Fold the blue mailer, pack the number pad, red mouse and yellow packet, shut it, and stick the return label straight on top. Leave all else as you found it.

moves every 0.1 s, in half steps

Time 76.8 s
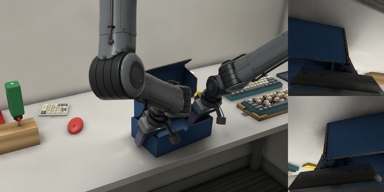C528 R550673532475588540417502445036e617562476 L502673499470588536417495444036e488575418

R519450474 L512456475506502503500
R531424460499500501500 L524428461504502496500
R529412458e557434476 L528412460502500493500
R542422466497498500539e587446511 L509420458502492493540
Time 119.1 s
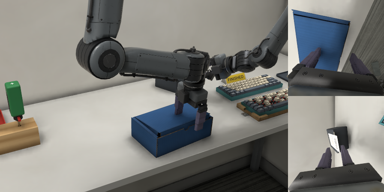C528 R561652599427542553534591475032e645555561 L540657505497600504555505417094e477577449

L499514499490500493500
L499508499
hold
hold
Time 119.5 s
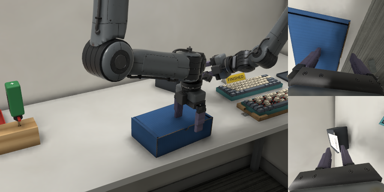C528 R561652599427542553534591475032e645555561 L540658505500600500555500417094e481576445

L489462500499498499492
R496502501 L472428499500498500500
R478512512 L441442499
R464520523500498500500 L412474498501500501500
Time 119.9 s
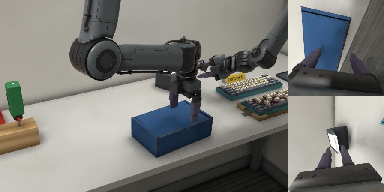C528 R559653600427542553534591475032e643556561 L533648505500600501556500417094e472575443

R461522523 L398490495
R470518521 L398494498503500503492
R475514521 L400494499
R477512519 L404492501503500503492
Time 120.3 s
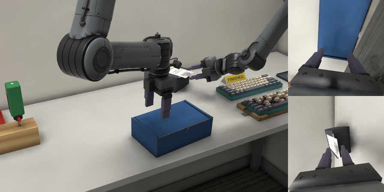C528 R552657605426542552534591476032e637560562 L511646505499600502556502417079e472568427

R486506511 L439496497
L479500501501500501492
hold
R501500501500500500492 L500500503501500501492
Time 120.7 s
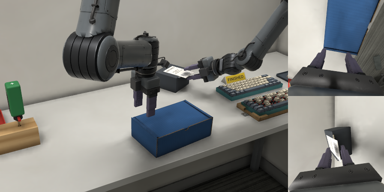C528 R550658607426542552535591476032e635561562 L503646504499600503555503417062e475566422

hold
L501500499500500500492
L501500499
L500500500500500500494
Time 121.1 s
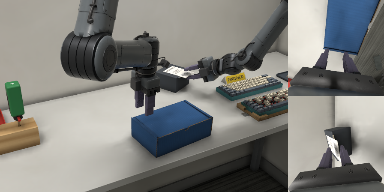C528 R550658607426542552534591476024e635561562 L503646504498600503555503417046e474566422

R500500500500500500492
hold
R500500500500500500493
hold
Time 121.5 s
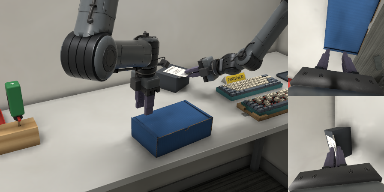C528 R550658607426542552534591476008e635561562 L503646504498600503555504417040e474566422

R500500500500500500497
hold
R500504500500500500497
hold
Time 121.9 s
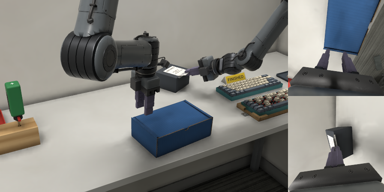C528 R549657607426541553533591476002e635561562 L503646504498600503555504417040e474566422

R503512497499500496500
R503510497
R503496497
R504480496
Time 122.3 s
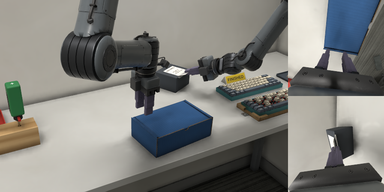C528 R549656607426541553533591476000e636561562 L503646504498600503555504417040e474566422

R506454494
R509436495
R504426499
R503430500
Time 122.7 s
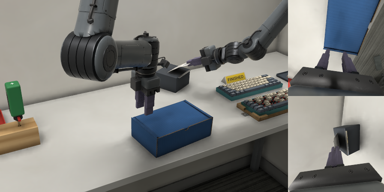C528 R551643606426542553535591476000e645552566 L503646504498600503555504417040e474566422

R501458499
hold
hold
hold
